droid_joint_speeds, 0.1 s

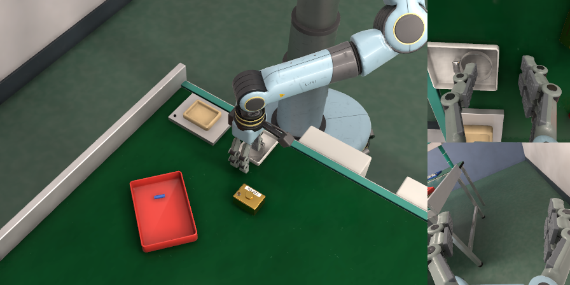R joints -2 43 43 -34 78 -104, 397 -490 154, 72 68 -10, 62 -71 -33, 104. L joints -12 38 88 39 -76 -46, 292 479 19, -1 -1 -100, 70 71 -1, 54. Torso joints 572. Camera 469 1239 1103, -8 -60 -80, -99 15 -1

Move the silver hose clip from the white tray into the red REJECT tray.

[0.00, 0.00, 0.00, 0.00, 0.00, 0.00, 0.00, -0.08, -0.03, 0.10, -0.04, 0.00, 0.07, 0.48, 0.000]
